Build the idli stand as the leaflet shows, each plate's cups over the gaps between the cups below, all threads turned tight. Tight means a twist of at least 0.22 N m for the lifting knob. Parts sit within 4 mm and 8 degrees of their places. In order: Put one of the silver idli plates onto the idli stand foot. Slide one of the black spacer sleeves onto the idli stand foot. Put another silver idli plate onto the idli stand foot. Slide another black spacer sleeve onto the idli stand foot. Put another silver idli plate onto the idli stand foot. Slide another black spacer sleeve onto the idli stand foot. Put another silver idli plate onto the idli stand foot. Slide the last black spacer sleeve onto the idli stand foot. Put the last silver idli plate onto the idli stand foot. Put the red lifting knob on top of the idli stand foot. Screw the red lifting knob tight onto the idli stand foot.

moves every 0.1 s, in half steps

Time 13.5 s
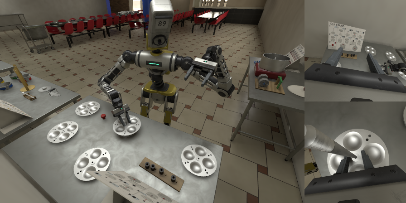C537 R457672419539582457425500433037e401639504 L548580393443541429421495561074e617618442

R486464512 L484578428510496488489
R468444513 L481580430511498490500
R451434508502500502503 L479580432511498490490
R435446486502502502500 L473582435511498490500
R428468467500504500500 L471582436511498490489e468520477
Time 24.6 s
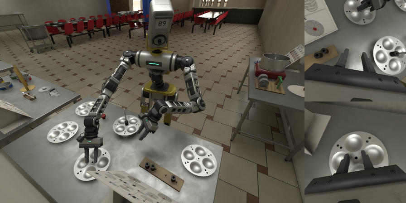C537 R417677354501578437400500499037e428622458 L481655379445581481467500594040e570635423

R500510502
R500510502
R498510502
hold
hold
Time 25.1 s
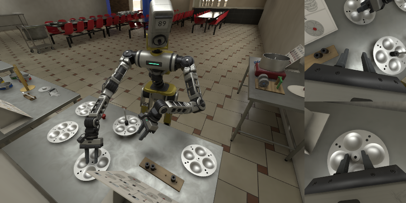C537 R417679354501578437400500499037e429622458 L481655379445581481467500594040e570635424

R500502500500500500464
hold
hold
hold
R502498500
R502484500
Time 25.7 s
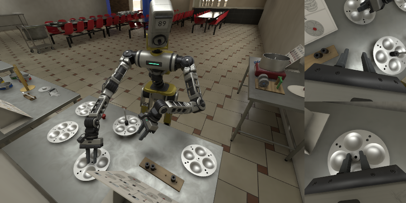C537 R417679354501578437400500499026e429622458 L481655379445581481467500594040e570635424

R500464502
R504440512
R514422522
R524414537e452518540
R530416550500502500500
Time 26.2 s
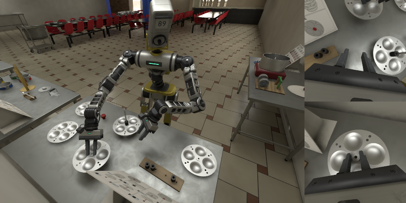C537 R420663359501578437400500499026e419625465 L481655379445581481467499595040e570635423

R536422559
R538426563500502500500
R541430566500502500500
R542434570
R544440574500502500500
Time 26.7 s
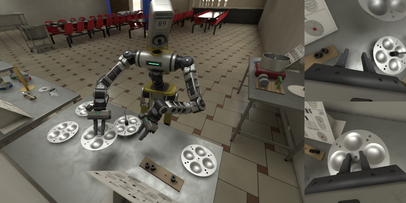C537 R429645374499578437400500501026e409627475 L481655379445581481467499595040e570635423

R545444576
R547448578502502498500
R549454579502502498500
R550462581500502500500
R550470583500502500500e491496509
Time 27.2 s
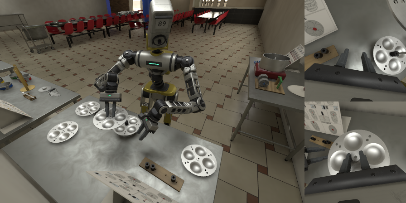C537 R443631397498577437400500503026e405627479 L481655379445581481467499595040e570635423

R548480583e485486508
R545488578e477472508
R538498563e477470506
R530506548502502500500e482472503
R520508535
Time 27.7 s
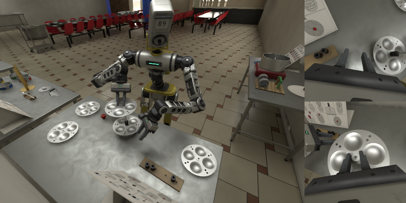C537 R453629416497578437400500505026e400621481 L481655379445581481467500595040e570635423

R514506524
R508504511
R503502504
hold
hold
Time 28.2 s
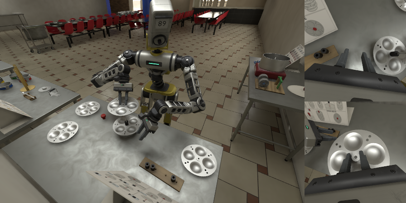C537 R455630419497578437400500505026e400621481 L481655379445581481467500594040e570635424

R502508498
R504518497
R504520497
R502516498
R500514498
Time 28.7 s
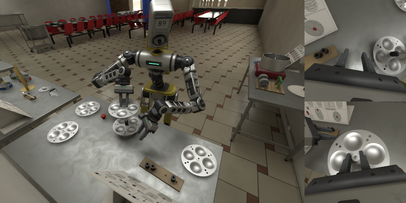C537 R456634419497578437400500505026e400623482 L481655379445581481467500594040e570635424

R500516500
R500526500
R500540500
R500560500
R500576500
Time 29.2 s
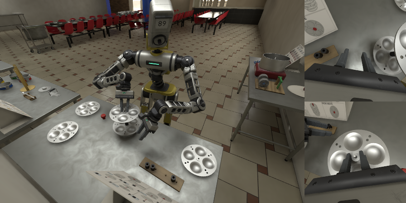C537 R456645418497578437400500505026e400627487 L481655379445581481467500594040e570635424

R500584500
R500580502
R500564502
R500544502
R500528500
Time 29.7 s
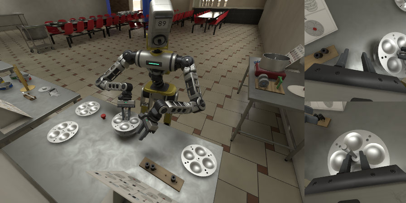C537 R456662419497578437400500505026e401634494 L481655379445581481467500594040e570635424

R500516500
R500506500
hold
hold
R500500500500498500511 L499510482
L500522462500500500496
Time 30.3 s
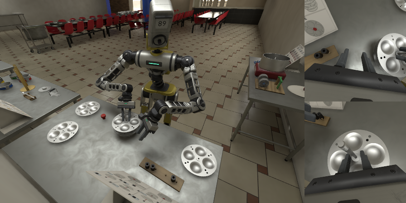C537 R456664419497578437400500504037e401635495 L481655378445581481467500594040e570635423

R500502500500500500500 L510532438500498500500
L523538419
R500500500 L535542413500496498500
R500498502 L538544421
R500482512 L530538434498496500500
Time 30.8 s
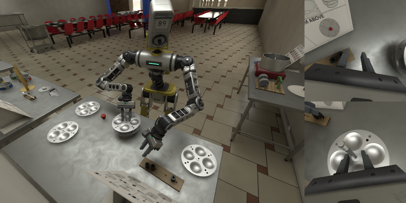C537 R456664419497578437400500504037e401635495 L487666358446582481465499594036e566632421

R498462525 L522534450498496500497
R485444533500504500500 L514526463500498500500
R465440536502510500503 L508520474
R431456527504522499500 L504510485
R400480518506532499503
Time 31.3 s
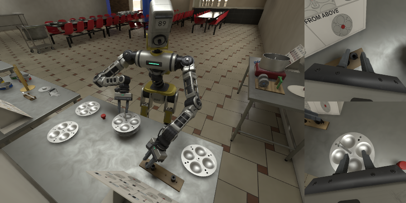C537 R451652426494578438400500510040e395629499 L491672349446582480464499593033e562630419

R388500512508536499500
R390510510508536499500e469466549
R408514507506532497500
R428516506504524499500
R448516504502514500500
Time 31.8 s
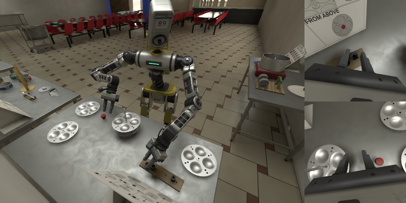C537 R422653429477582448409500541041e389622511 L491672349446581479464500593033e562630419

R464514504
R482508501500502500500
R494502501
hold
hold
hold
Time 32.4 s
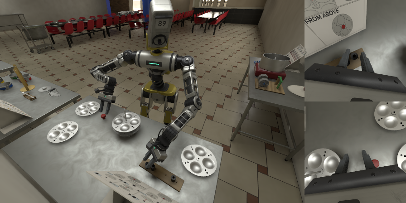C537 R417655429475582449410500544041e388620514 L491672349446582479464500593033e562630419

hold
L500508500
L500514500
L498518500
L498514498
L498510500
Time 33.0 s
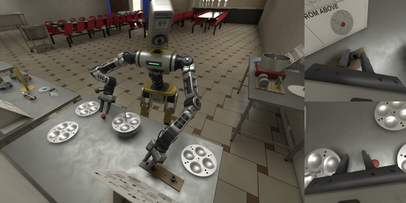C537 R417655429475582449410500544041e388620514 L491675349446582480464500593033e561631420

L500506500
L500504500
hold
hold
L500500500500500500467
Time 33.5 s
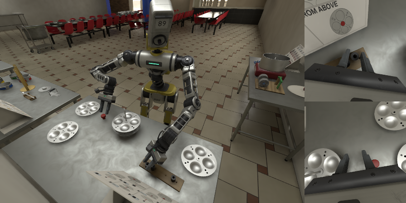C537 R417655429475582449410500544041e388621514 L490676349446582480464500593033e561631420

hold
hold
hold
L500496500
L500478500
L497458507e506498499
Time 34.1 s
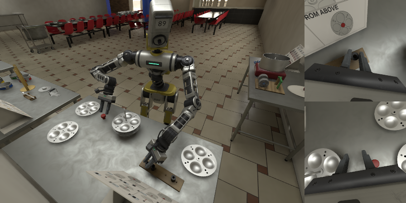C537 R417655429475582449410500544041e388621514 L490675349446582480464499593023e561631420

L483442531
L469438558500502500500
L459438573500504498500
L456444582500504500500
L455448584500504500500
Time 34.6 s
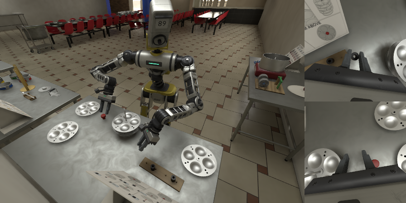C537 R417655429475582449410500544041e388620514 L481657366446581480466500594023e565632421

L455452586502506500500
L453452587502506500500
L451452587500504500500
L451454587500504500500
L453454587500506500500e462502502
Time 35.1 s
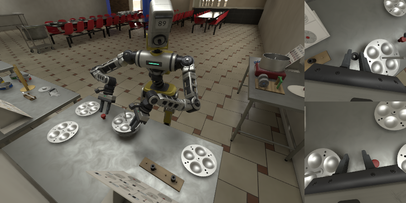C537 R417655429475582449410500544041e388620514 L469645390445582482470500595023e561632421

L453456589
L453456589500504502500
L455458586502506502500
L460462579
L466470566500502500500
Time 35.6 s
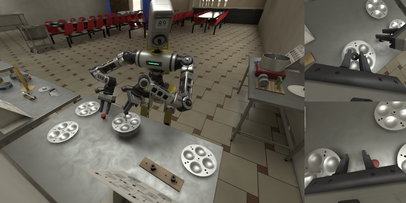C537 R417655429475582449410500544041e388620514 L457634412444581485473500596023e548631421

L474476553
L482484537500502500500
L488488524
L494494513
hold
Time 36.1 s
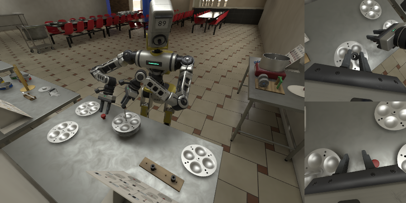C537 R417655429475582449410500544041e388620514 L454630420444581485474500597023e542629422

hold
hold
L500506498
L498512498
L498518500
L500526500
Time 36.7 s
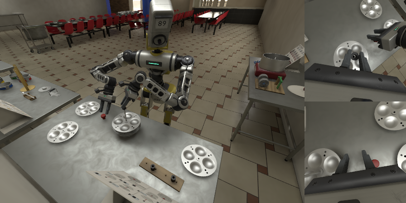C537 R417655429475582449410500544041e388620514 L453633420444581485474500597023e542630422

L500548500
L500570500
L500584500e526544524
L500588500e525544528
L500574500
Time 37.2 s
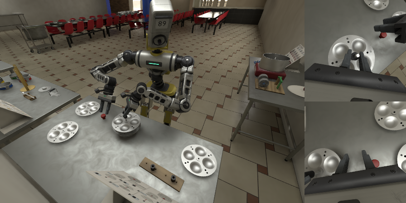C537 R417655429475582449410500544041e388621514 L453651420444582485474500597023e548639427

L500554500
L500534500
L500520500
L500508500
hold
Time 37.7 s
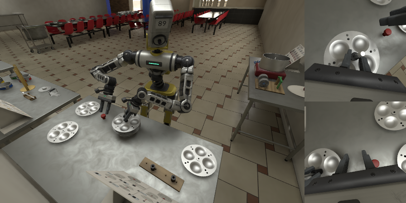C537 R417655429475582449410500544041e388620514 L453659420444581485474500597023e551642429

hold
R486508488 L500502500500500498511
R468518477
R446526466500496500500
R429528459498492500497
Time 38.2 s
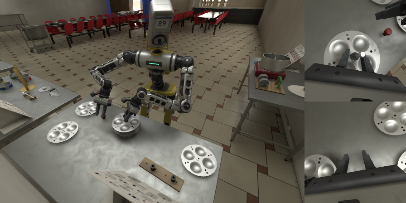C537 R411659425476582449410500543041e387620515 L453660420444582485474500597034e551642429

R416528457498492500500
R410526458498492500500 L502496502
R407522462498490502500 L511482502
R406518469498490502500 L521466503
R405518475498490500500 L534450495502498500500
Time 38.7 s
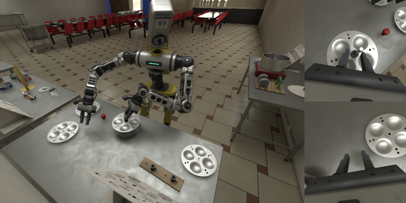C537 R385666414480582446406500534038e387619515 L457655420444582485474500597034e552641428

R403520477498492500500 L546444482502494500503
R402520483498492500500 L555454453500486500500
R405522487498490500500 L561470427500478500503
R408526493498490502500 L563482415500474500500
R416528495498492502500 L563488413500472500500
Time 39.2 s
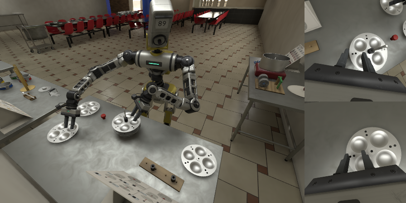C537 R361671410485581443404501527038e387619511 L470645406447582477460500592039e562637424

R431526499 L561494413500472498500e538492496
R445520501500496502500 L558500420500474498500e532494499
R460516502 L550506433500478498500e529496501
R470512503 L540510447500484500500
R484506501 L528512461500490500500
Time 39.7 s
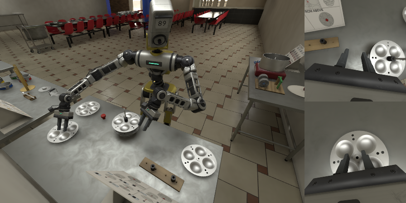C537 R347677411486581443403500524038e389621505 L485646386454582466441500581039e571635424

L520512474
L510506486
hold
hold
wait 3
L500500502
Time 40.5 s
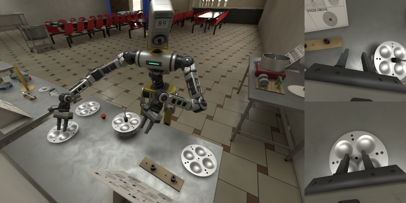C537 R347677410486581443403500524038e389621504 L487647383454582466440500580039e573635424

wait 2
L500500500
hold
R500502500
R500506502
R499510504
R499512504
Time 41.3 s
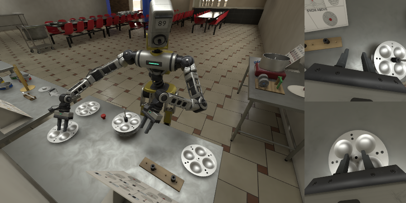C537 R347678411486581443403500524038e390621504 L487647383454582466440500580039e573635424

R500510500
hold
hold
R500502500500500498463
hold
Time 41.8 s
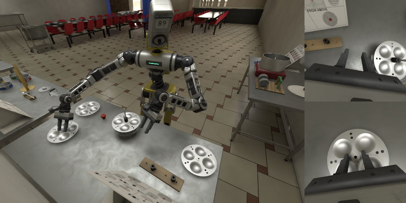C537 R347679411486581442403500524029e390622504 L487647383454582466440500580039e573635424

R500502500500500500500
hold
R500500500
R500484500
R504466499
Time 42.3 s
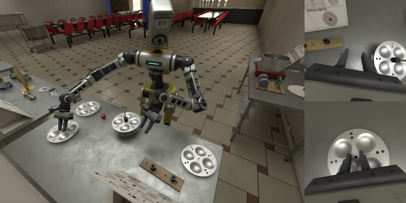C537 R347677411486581443403500524026e390621505 L487647383454582466440500580039e573635424

R526444496
R552434494500498500500
R572434492500496500500
R584436493500496500500
R590442494500496500500
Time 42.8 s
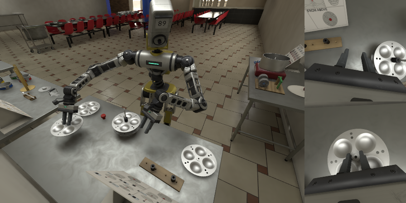C537 R364660409487581442402500522026e386616511 L487647383454582466440500580039e573635424

R594444493500494500500
R594446495500494498500
R594448495500494498500
R595450497500494500500
R599452496500494500500
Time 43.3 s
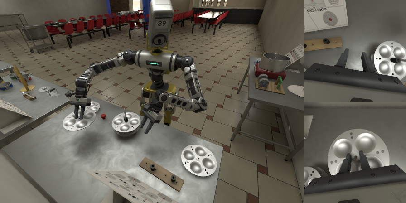C537 R389647408490581442401500517026e385613512 L487647383454582466440500580039e573635424

R599454498500494498500
R600458502500494498500
R600458504500494500500
R602462506500494500500e508498460
R603464508500494500500e511496454
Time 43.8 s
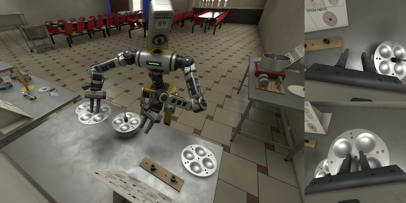C537 R416636409493580441401500512026e387613503 L487647383454582466440500580039e573635424

R601468510500494500500
R603472514500494500500
R604476518500494500500
R599484523500494500500
R589490526500494498500
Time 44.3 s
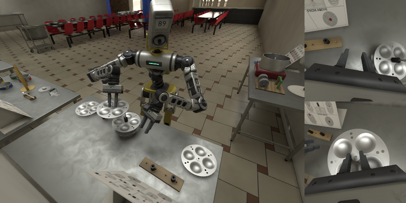C537 R441630413495580441400499507026e393614489 L487647383454582466440500580039e573635424

R573498527
R556500523
R539502518
R526504512
R513504506
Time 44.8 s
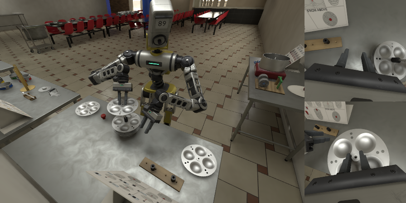C537 R455630419497580441400500506026e398616481 L487647383454582466440500580039e573635424

hold
hold
hold
R500508500
R504518497500498500500
R504520497
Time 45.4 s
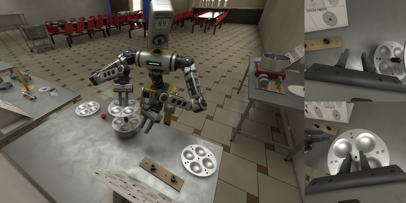C537 R456632419497580441400500505026e398617481 L487647383454582466440500580039e573635424

R502518498
R500516500
R500516500
R500526500
R500544500
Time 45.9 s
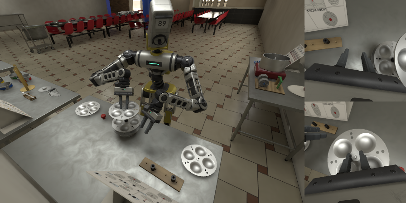C537 R456639418498580441400500505026e398620483 L487647383454582466440500580039e573635424

R500564500
R500574500
R500566502
R500548502
R500530500
